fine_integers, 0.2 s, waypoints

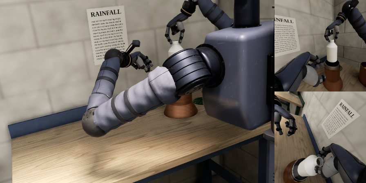R 591 -179 1098, 0 0 -100, 84 54 1, 26, tips 15 27 124, 24 68 125, 6 68 125, -10 43 56, -22 42 51. L 540 27 1013, -10 -69 -72, -76 52 -39, 25, tips 15 -27 124, 24 -66 125, 6 -66 125, -10 -41 66, -21 -39 60. Base. Camera -479 705 1294, 82 -48 -30, -53 -84 -12
59146,-17929,109849,15027,27577,90,2582,1508,2688,12390,2410,6756,12523,602,6785,12498,-970,4313,5578,-2180,4158,5105,54000,2717,101314,10459,-23747,8861,2454,1481,-2686,12397,2364,-6648,12522,622,-6631,12480,-1005,-4052,6591,-2109,-3941,5950,0,0,0

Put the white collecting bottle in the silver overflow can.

59093,-17704,108632,15037,27602,213,1090,1796,5091,11590,2205,5440,12118,588,5667,12078,-980,4336,5559,-2116,4079,5185,53997,2727,101311,10459,-23747,8861,2445,1464,-2684,12384,2412,-6692,12546,625,-6635,12477,-1007,-4050,6601,-2078,-3946,5955,-1,1,1
